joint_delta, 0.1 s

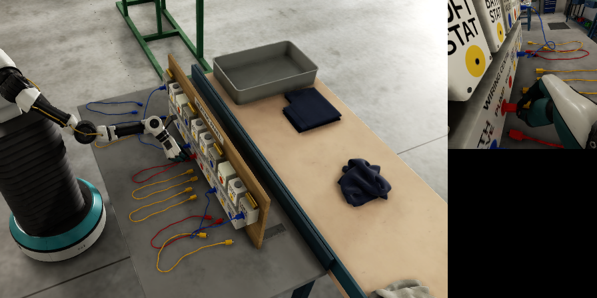R joints 34 37 51 -16 -63 122, 508 -713 69, 56 -31 -77, -48 -88 0, 0, tips 12 40 124, 16 56 126, 6 43 70, -10 41 62, -21 40 56. Torso joints 369. Base. Camera -287 -1764 1506, 48 49 -72, 74 -67 4

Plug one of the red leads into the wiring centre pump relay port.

R488507513515505491509t503487500i499510499m500500504r500500502l501500502 B500500500
